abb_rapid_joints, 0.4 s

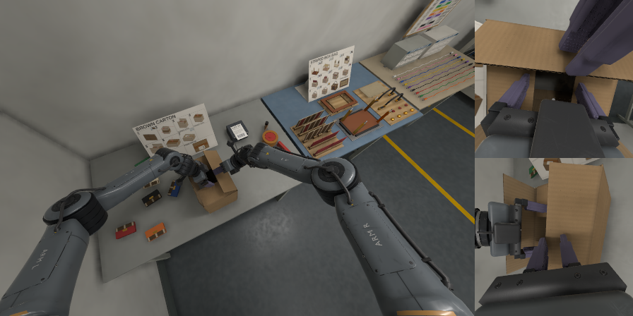R joints 72 3 -126 50 -11 30 -57, 551 93 253, -3 69 -73, 58 -58 -57, 27. L joints 54 31 -82 68 -50 -11 49, 541 153 205, 14 -31 -94, -91 -41 0, 94. Torso joints 760. Base. Head 0 63. Camera 223 0 1033, 45 0 -89, 0 -100 0
T_ROB_R: MoveAbsJ [72.0,2.8,-125.7,50.4,-10.9,29.8,-56.9], vmax, fine, tool0;
T_ROB_R: g_MoveTo 26.7;
T_ROB_L: MoveAbsJ [53.8,31.4,-82.0,68.3,-50.3,-11.1,49.1], vmax, fine, tool0;
T_ROB_L: g_MoveTo 94.0;
Set_torso [759.6];
Set_base [0.0,0.0,0.0];
Set_head [-0.1,63.1];

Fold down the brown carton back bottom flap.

T_ROB_R: MoveAbsJ [69.2,0.7,-126.2,46.5,-10.4,30.0,-57.3], vmax, fine, tool0;
T_ROB_R: g_MoveTo 26.3;
T_ROB_L: MoveAbsJ [53.7,31.4,-82.0,68.2,-50.1,-11.0,49.0], vmax, fine, tool0;
Set_base [0.1,-0.1,0.0];
